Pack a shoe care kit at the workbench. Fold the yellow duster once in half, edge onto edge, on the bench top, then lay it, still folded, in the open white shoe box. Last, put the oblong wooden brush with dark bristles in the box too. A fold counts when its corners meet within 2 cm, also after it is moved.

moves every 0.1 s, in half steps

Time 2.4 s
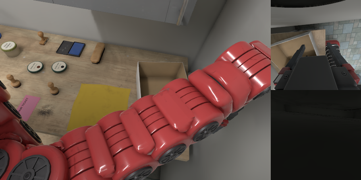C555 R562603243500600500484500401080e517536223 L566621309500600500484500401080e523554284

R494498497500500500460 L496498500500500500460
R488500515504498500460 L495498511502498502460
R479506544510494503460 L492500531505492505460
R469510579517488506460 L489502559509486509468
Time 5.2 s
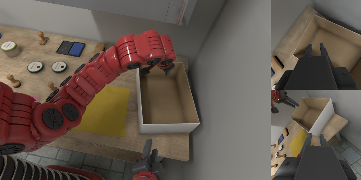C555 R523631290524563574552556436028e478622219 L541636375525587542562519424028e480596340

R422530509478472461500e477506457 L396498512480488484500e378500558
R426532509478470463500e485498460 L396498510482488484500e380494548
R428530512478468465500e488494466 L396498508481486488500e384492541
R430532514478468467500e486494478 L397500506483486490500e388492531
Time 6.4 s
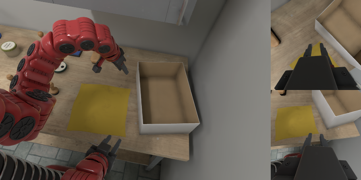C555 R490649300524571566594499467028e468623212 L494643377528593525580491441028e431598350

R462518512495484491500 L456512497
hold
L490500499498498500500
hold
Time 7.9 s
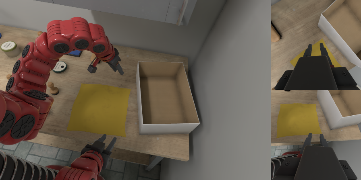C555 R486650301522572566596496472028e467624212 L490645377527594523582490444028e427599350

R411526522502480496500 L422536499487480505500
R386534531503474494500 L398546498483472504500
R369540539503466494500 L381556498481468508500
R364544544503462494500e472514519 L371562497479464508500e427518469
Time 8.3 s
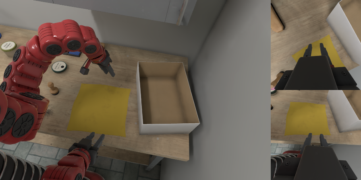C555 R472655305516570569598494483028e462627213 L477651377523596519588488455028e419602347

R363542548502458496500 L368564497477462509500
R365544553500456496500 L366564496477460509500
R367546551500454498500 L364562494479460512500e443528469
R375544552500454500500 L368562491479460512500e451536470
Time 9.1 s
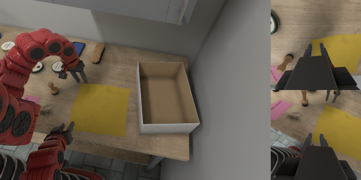C555 R438667320488570571597492524028e457630224 L442668376509600504599492492028e403609338

hold
R496500500500498500500
hold
hold
hold
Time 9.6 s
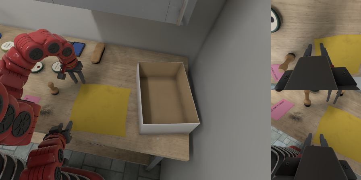C555 R437668320487570570596492526028e457630225 L441669376508600504599493493028e402609338

R498508500 L500508500
R498520500498500500500 L500520500
R498530500 L502530502
R498534502496498500500 L502534502e509528491
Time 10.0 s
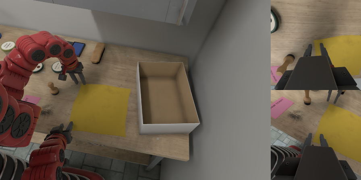C555 R437671321487570570596493526028e456631225 L441672376508600504599493493028e403610338

R498534502 L502534502502498498500e509534489
R498532502 L500532500e509534489
R498524498498498498500 L500524500
L498514498502500500500
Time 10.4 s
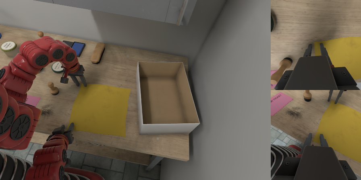C555 R437675321486571569596493527028e456633225 L441676377508600505600492494028e404615336

L500506498
hold
hold
R500506498498500500493 L500506498500500498493
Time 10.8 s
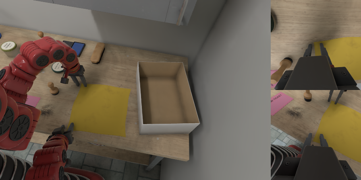C555 R437675321486571569596492527028e456633225 L441676377507600505600493493028e405615336

hold
hold
R502506498498502498493 L500506498498500498500
R504506500
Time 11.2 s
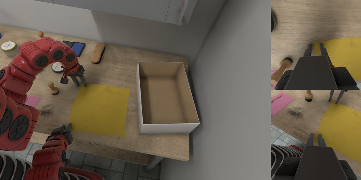C555 R436675321485571569596493528017e456633225 L441676377507600506600493493028e405615336

R506506501498502498493
L504504498498500498493
R504506500498500498497
L508504499500500498493
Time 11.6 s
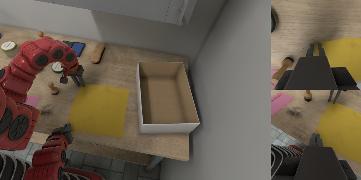C555 R436675321486571569596492527004e456633225 L440676377506600505600494494010e405615336

R500506498498500500497 L508504499500500496500
L506504499500500496497
R502506498
L502504500500500498497
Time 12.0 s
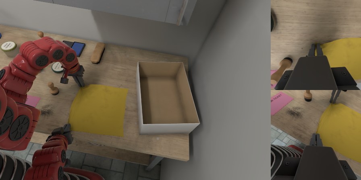C555 R436675321486571569596492527002e456633225 L441676376508600505599492493002e405615336

hold
hold
hold
L500504500500500500497
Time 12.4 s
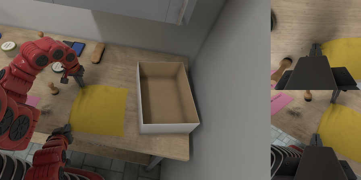C555 R436675321486571569596492527002e456633225 L441676376508600505599492493002e405615336

R504500498 L500500500
R510478497498504500500 L508478501501498492500
R525454497498510498500 L520452500502496486500e480472502
R551426494503516492500 L547424497507494477500e479464506
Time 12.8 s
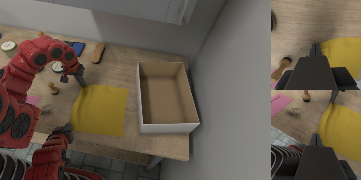C555 R438672321488571569596492525002e456632225 L443673377512599505599489494002e404614336

R578412489504522484500 L573410494509494473500e487454511
R602414486507524475500 L600414490511496473500e505462513
R622428486506526468500 L618428490513498477500e524468517
R634446488504526464500e532458486 L632448489510498483500e549480526
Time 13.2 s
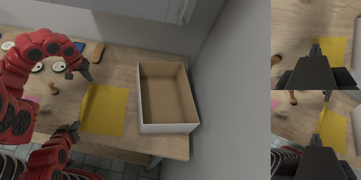C555 R453660319504570572597480513002e460626224 L457662376523597511597477496002e403608338

R642466488502528462500e530464487 L640464488510498487500e575490533
R647484487502528466500e526478487 L647482487505500493500e596500537
R647502485502528470500e513504489 L647498487504500498500
R645520485500528480500e511518491 L643518486501500506500
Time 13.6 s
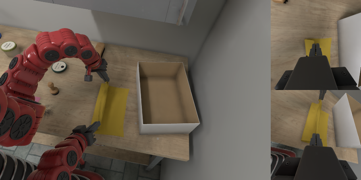C555 R475658318526567570593464500001e464622222 L478659374526596513597474496002e416607343

R637536486499526490500 L634534488501500512500
R620552486502528504500 L616550487500500516500
R600564486502528516500 L596558489502500518500
R572564488505530525500 L567558492504500519500
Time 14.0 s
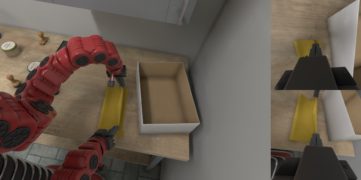C555 R493665316534567566593466487001e466626222 L496667372518598512598482496002e436610347

R547558491508528531500 L543552493504500517500
R527548495509524529500 L525542497504502515500
R515538496507518525500 L512530497
R504524498504512517500 L506518499
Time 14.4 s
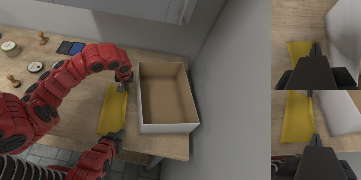C555 R498672316532569565595480475001e466630223 L500674372511598514599490495002e447613345

hold
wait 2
R498500498
hold
R496492498500500498500 L496492500
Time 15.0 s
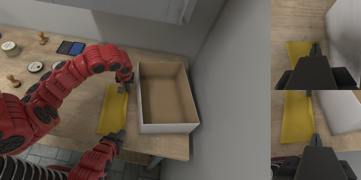C555 R498673316531569565595483473001e466632223 L501674372511598514599490494002e448613345

R488470497503496492500 L488472501502500496500
R474442495504492486500 L476448501503500492500
R454412497504486480500 L460420501503500488500
R432394496505482478500e498460482 L441404503504500486500
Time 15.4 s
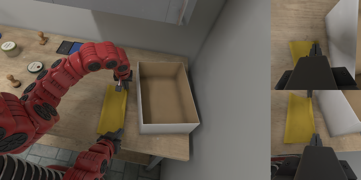C555 R496667316533567567595479475001e465630221 L499669372513598515599487494002e444611346

R411392500502480480500 L421402505506500487500e400444512
R395402502502480486500 L405412505505500491500e391444505
R389424501501482492500 L395434504505502495500
R389448501502484500500 L393458504
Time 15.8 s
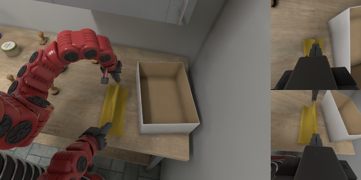C555 R482653316532563571594470484001e464624220 L487656373519596518598482494002e429604347

R400478498501486506500 L399486504502500502500
R420502499501490510500 L415510502499498506500
R468522498499498508500 L460528499499498508500
R518536498499506506500 L506538499499498510500
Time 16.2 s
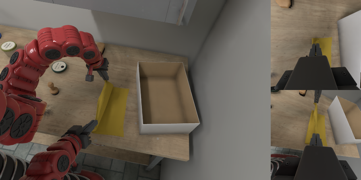C555 R470651317526563573596473489001e460625221 L474655373518597518598483494002e418603345

R567546498497512506500 L551544498499500510500
R595556495499516506500 L575550497501500512500
R607566494501520510500 L581556495501500512500
R608574490502522514500 L577560495503500512500
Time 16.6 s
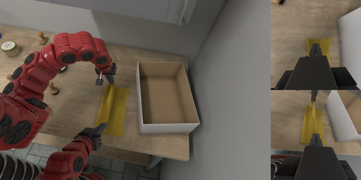C555 R481659316528565571596476483001e462628220 L483663373512598517599489494002e429606346

R588570492506522519500 L561556495503500510500e585540494
R567564494506520519500 L545550497503500508500
R549556496506518519500 L530542498503500508500
R537546496504514517500 L520536498
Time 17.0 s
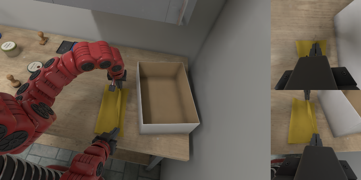C555 R493669316529565570595486473001e464632220 L491671373507598517600494494002e440611345

R525532497505510513500 L512524497501500506500
L506512499
hold
hold
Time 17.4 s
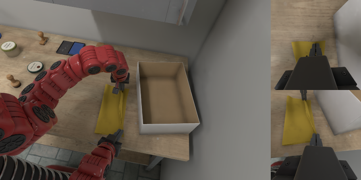C555 R496673316528565570595492469001e464634220 L493674372505598517600496494002e444613344

hold
hold
R498500496498502500515 L498498500500500500514
hold
hold
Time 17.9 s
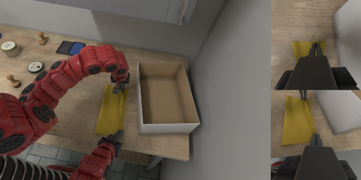C555 R496673316529566570595492469004e464634220 L493674373505598517600496494012e444613344

R498498498500500500500
hold
hold
hold
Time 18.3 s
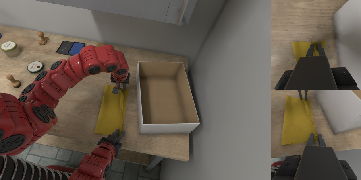C555 R496673316529566570595492469016e464634220 L493674373504598517600497494016e444613344

hold
L496498498500500498500
R496498498500500496500 L496498496501498490500
R496498498503498492500e499500492 L496498496500498480500
R495498495503498488500 L499498494501496472500
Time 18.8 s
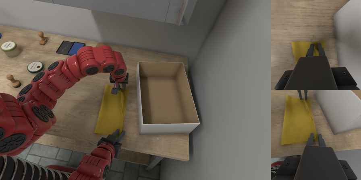C555 R496673316530565570595490469016e464634220 L493674372509598518600492495016e442613344

R499498494503496488500 L504496496500498468500
R507496493505498491500 L518496502503498476500e471518489
R519496490 L533496510504500484500e505518495
R528498487504500496500 L546496518507500493500
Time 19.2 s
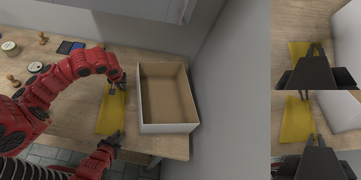C555 R496673315532562571594487470016e463634217 L495674373520596519598480496016e436616342

R532500486 L552498520508500497500
R532498486 L556496521510498497500
R528494487502498498500 L552494518510498499500
R513478493502492500500 L531480510510496501500
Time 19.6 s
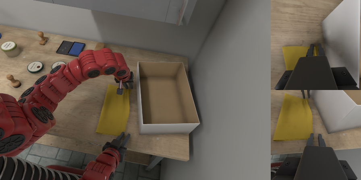C555 R502674313532561572594486470016e466634215 L504674376521595523598479495016e443617343

R494466501502484502500 L506466501509494505500
R462462514501480512500 L467462486510498515500
R435468521500476520500 L437468474509502527500
R423476525499478524500 L427478471508508533500
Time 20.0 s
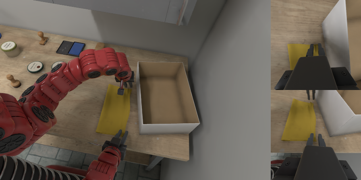C555 R497669315521563575597492479016e469630215 L501669374514595528599487495016e445614342

R427484520497480522500 L429486474506508533500
R448492512 L450490480503506525500
R469494506e505492507
Re506492503
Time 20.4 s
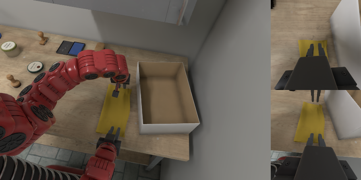C555 R490668317511565575599499486016e469630217 L493668372503595530600499492016e444612342

hold
hold
hold
hold
hold
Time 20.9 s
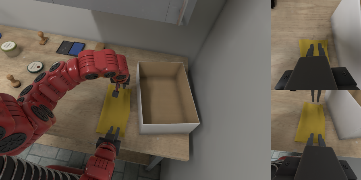C555 R489668317511565575599500486016e470629217 L493668372502595530600500492016e444612342

R498498498500500500520 L498498500500500500520
hold
hold
hold
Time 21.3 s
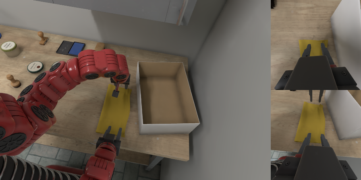C555 R489668317511565575599500486036e470629217 L493668372502596530600500492036e445612342

hold
R498496500
R500502500 L500504496
R502512502496502502500 L504514496498502500500
R504524502494502501500 L509524495
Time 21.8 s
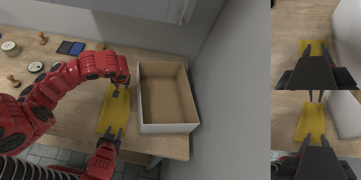C555 R490669317511566575599500486036e470629218 L493670371502596529600500492036e445613342

R505530505492504501500 L513528495498504500500
R505532505492504501500 L515530496498504500500
R503530506492504501500 L515530496498504498500
R504526504494504501500 L510526497
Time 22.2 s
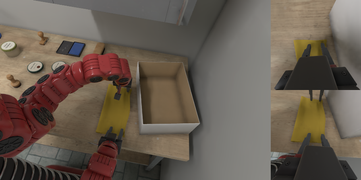C555 R491673318511568572599500484036e469630221 L495674371502596528599500490036e446615341

L504516498498502500500
L500508498
R498502498498502500500
hold
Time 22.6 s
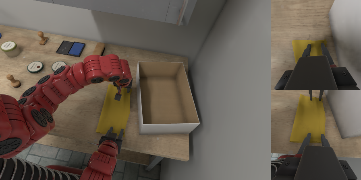C555 R491675318512569571599500483036e469631222 L496676371503596527599500489035e447616341

hold
hold
hold
R498502498500500500493 L498502498500500500493
hold
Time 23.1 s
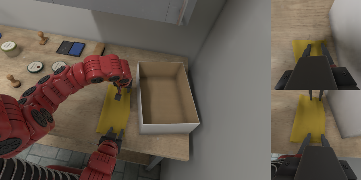C555 R491675318512569571599500483034e469631222 L496676371503596527599500489030e447616341

hold
R498502498498500500493 L498502498500500500493
hold
R498502498498500500493 L498502500500500500493
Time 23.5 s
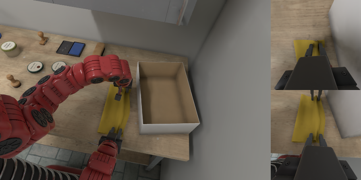C555 R491675318513569571599499483017e469631222 L496676371503596527599500489016e447616340

hold
R498502498500500502494 L496502500500500500494
hold
R498502498500500502497 L496502498500500502497
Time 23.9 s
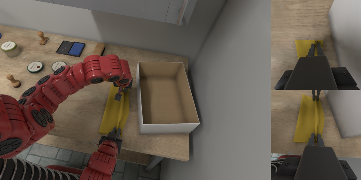C555 R491675318512569571599500483008e469631222 L496676371504596527599499489007e447616340

hold
R498502498498500500497 L498502498500500502497
hold
hold
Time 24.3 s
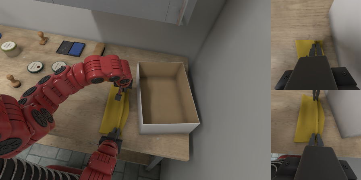C555 R491675318512569571599500483007e469631222 L497676371503596527599500489003e447616340

hold
L496502500500500500497
Le496494502
hold
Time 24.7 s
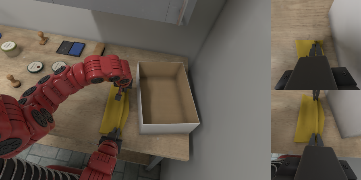C555 R491675318512570571599500483007e469631222 L496676371503596527599500489003e447616340

hold
hold
hold
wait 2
R496486498508506499500 L494484497498502496500
